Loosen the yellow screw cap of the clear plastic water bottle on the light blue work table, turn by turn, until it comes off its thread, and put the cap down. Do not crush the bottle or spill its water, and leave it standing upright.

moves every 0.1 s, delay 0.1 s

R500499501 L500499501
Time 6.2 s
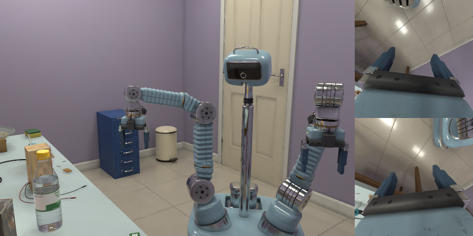C512 R452598569500600500598500482094e526564587 L606588472500600500598500482094e635568535

R500496501 L500496501
R500489501e500491500 L501489501e500491499
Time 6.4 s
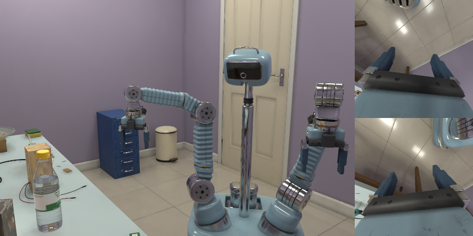C512 R452598569500600500598500482094e526564587 L606588472500600500598500482094e635568535

R501480501e500482500 L501480501e500482500
R501473501e500476500 L501473500e499476499
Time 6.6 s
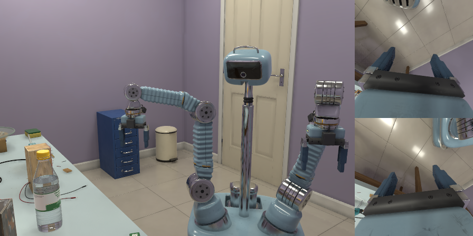C512 R452596569500600500598500482094e526563587 L606586472500600500598500482094e635567535

R501472501e499477500 L500472501e498477498
R500474500e499477500 L500474500e498478499
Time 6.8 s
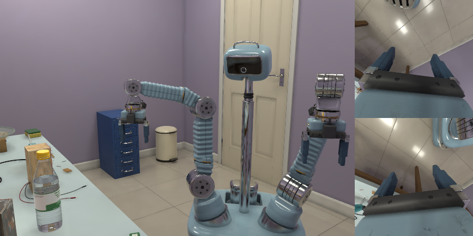C512 R452591569500600500598500482094e526558587 L606580472500600500598500482094e634563535

R500480500e501477500 L500479501e502477502
R500488501e502483500 L500488501e503482503
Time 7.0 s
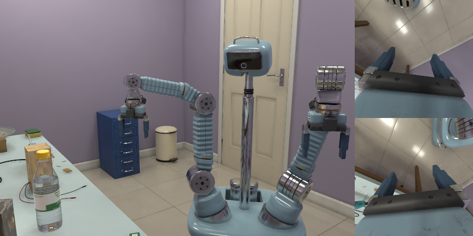C512 R452585569500600500598500482094e526551587 L606575471500600500598500482094e634556535

R501495501 L501495501
hold
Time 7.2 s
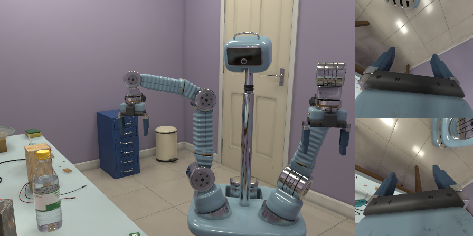C512 R452584569500600500598500482094e526549587 L606574472500600500598500482094e635554535

hold
hold
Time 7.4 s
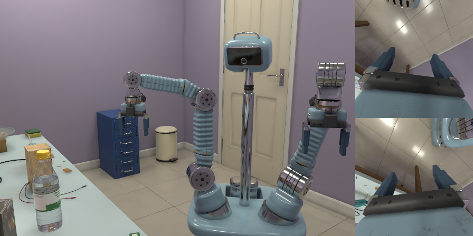C512 R452584569500600500598500482094e526549587 L606574471500600500598500482094e635554535

hold
R496500488495500501491 L500499501500515500464
R490501473490501502500 L501499501500531500500
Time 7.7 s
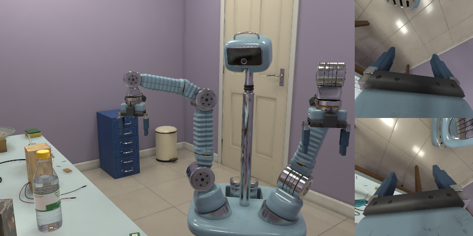C512 R452584569500600500598500482094e526549587 L606574472500600500598500482094e635554535

R485502457484501503500 L501498501500540500500
R481503448480501504500 L500498501500540500500
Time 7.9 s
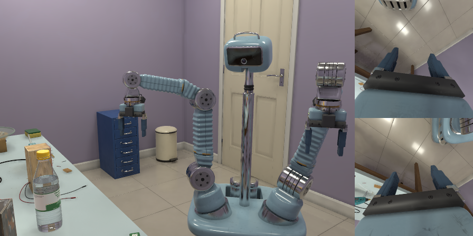C512 R451585564499600494598500482085e525549587 L606574472500600500593500463071e635554535

R479503442478502505500e489500500 L500498501500540500500
R478503439477502505500e489500499 L500499501500540500500
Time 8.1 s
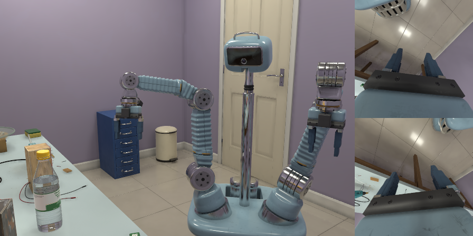C512 R446586551496597478598500481085e521549588 L606574472500600500575500434058e635554535

R479502439477502506500e489501500 L501499500500540500500
R478502439476502506500e488501501 L501498501500541500500
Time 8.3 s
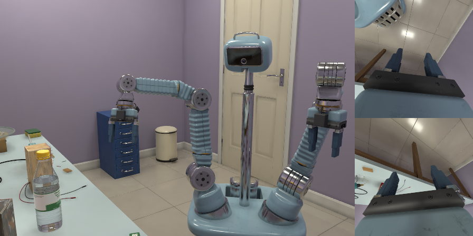C512 R442587539493593464598500479085e518549587 L606574472500600500554500416058e636554535

R478501439476502506500e487501501 L501498501500541500500
R478500440476502506500e484501500 L500499501500540500500
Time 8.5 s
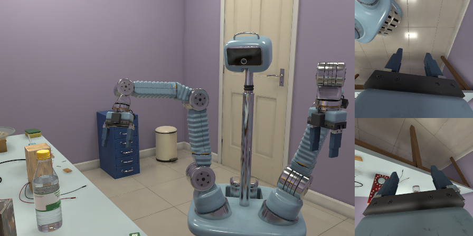C512 R439587530490588453598500478085e517550588 L606574471500600500535500406058e636554534

R479500440476502506500e482502500 L500499501500540500500
R478500441476502507500e479503499 L500499501500540500500
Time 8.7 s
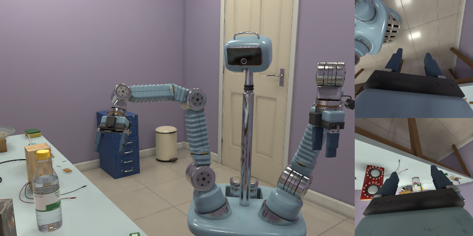C512 R433588515486577438597500477085e512550587 L606574471500600500502500400058e636554534

R478500441476502507500 L501498501500540500500
R479499442477502507500 L501499501500540500500
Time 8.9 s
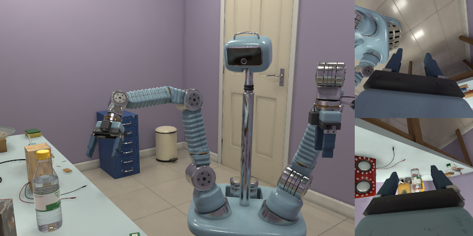C512 R429588503482566427597500476085e507551587 L606574472500600500474500403058e636554534

R479498441476502507500 L501499500500541501500
R479498442476502507500 L500499501500541501500
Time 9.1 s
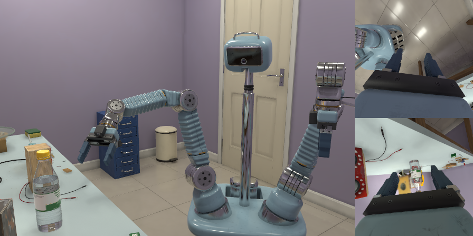C512 R426588494480556420597500475085e504551586 L606574472500600500455501411058e636554534

R479499443477502507500 L501498501500540500500
R479499447478502507500 L501498501499540500500
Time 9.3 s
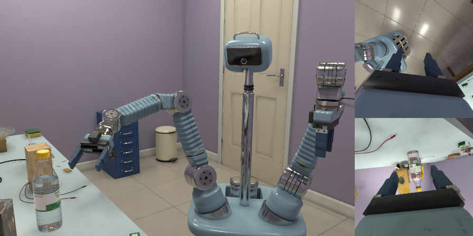C512 R422588482477542412597500475085e497553584 L606574472500600501432500427058e637554534

R482499455481502506500 L501498500499540500500
R486498467486502505500 L501499501500540500500
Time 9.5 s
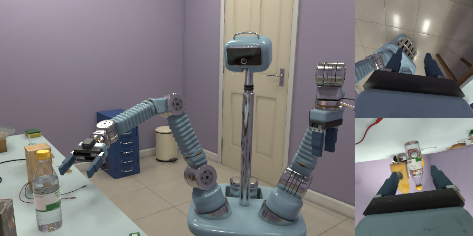C512 R418589471475528407597500474085e489556580 L606574472500600500414500448058e637555534

R492497481492502503500 L501499501500540500500
L501499501500538500500
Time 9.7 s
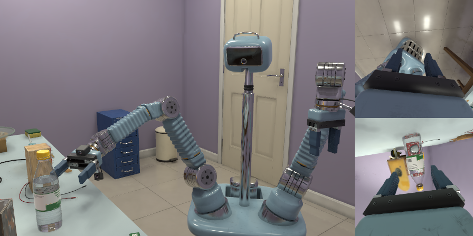C512 R415589464473518405596500473085e484558575 L606574471500600500404500473058e637555534

L501498501500524500500
L501498501500510500500
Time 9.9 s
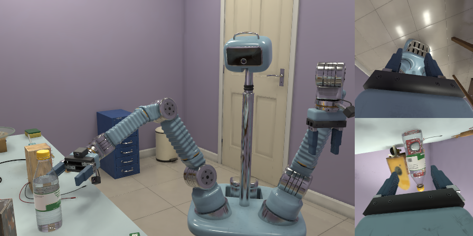C512 R414589462472515405596500472085e483559574 L606574472500600500400500505058e638555534

R501498501499500500500
hold
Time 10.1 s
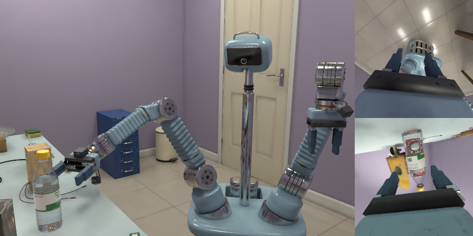C512 R414589462472515405596500472085e483559574 L606574472500600500400500509058e638555533

hold
hold
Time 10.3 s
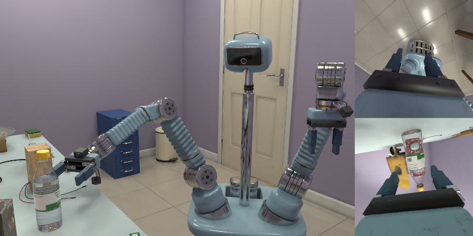C512 R414589462472514405596500472085e483559574 L606574472500600500400500509058e638555533

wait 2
R501496501 L501498501
R502496501 L502498502
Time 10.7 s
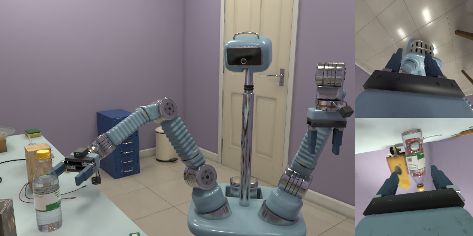C512 R414589462472514405596500472085e483559574 L606574472500600500400500509058e638555533

R502496501
hold
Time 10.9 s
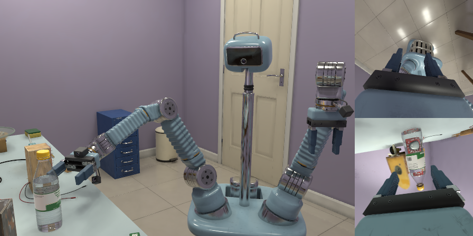C512 R414588462472514405596500472085e483559574 L606574472500600500400500509058e638555534

hold
R500497488
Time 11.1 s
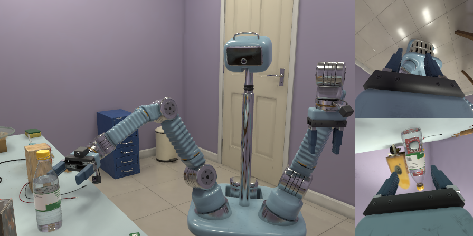C512 R414588462472514405596500472085e483559574 L606574472500600500400500509058e638555534

R498496474500500500496
R496498462
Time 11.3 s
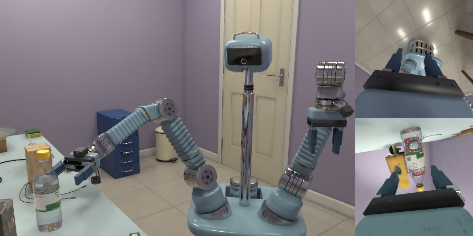C512 R414588459472514405596500472085e483559574 L607574472500600500400500509058e638555534

R492499458500500500496
R490501457e475522471
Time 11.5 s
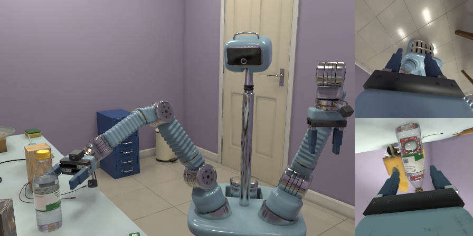C512 R413588451472514405596500472077e479561569 L606574472500600500400500509058e638555534

R489501459
R491501469
